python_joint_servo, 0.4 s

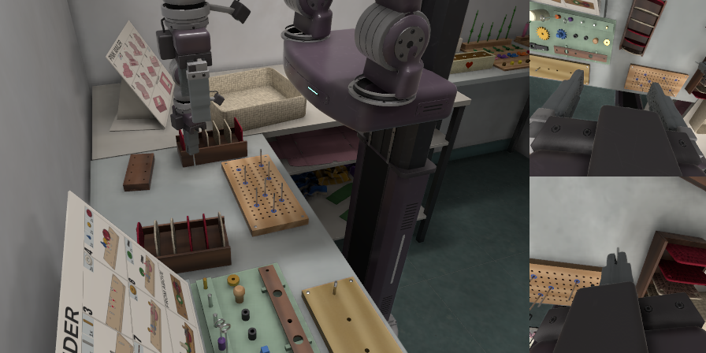R joints -3 44 36 94 2 6 -18, 393 -171 107, 0 1 -100, 33 -94 -1, 3. L joints 2 8 21 97 0 55 -2, 429 196 420, 0 0 -100, 0 -100 0, 94. Torso joints 867. Base. Camera 525 837 718, -26 -77 -58, -95 32 1
right.servo_j([-0.060, 0.766, 0.636, 1.644, 0.040, 0.096, -0.320])
right.gripper.move(0.003)
left.servo_j([0.030, 0.131, 0.362, 1.694, 0.001, 0.955, -0.030])
left.gripper.move(0.094)
torso.move(0.867)
base.move(0.000, 0.000, 0.000)

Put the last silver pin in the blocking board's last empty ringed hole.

right.servo_j([-0.143, 0.655, 0.834, 1.873, 0.005, -0.240, -0.193])
right.gripper.move(0.000)
left.servo_j([0.029, 0.124, 0.374, 1.683, 0.001, 0.959, -0.030])
